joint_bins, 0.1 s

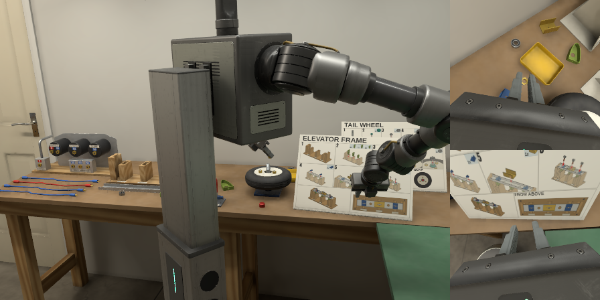R joints 69 44 -122 111 2 -28 -105, 485 -150 916, 45 54 -71, 77 -64 0, 30. L joints 63 65 -105 98 -9 -24 -87, 555 434 916, 63 -12 -76, -18 -98 0, 13. Torso joints 886. Base. Camera -588 -946 1444, 52 81 -27, 83 -55 -5

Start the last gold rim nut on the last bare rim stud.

128 128 128 128 128 128 128 71 135 133 120 139 127 137 112 0 128 128 128 128
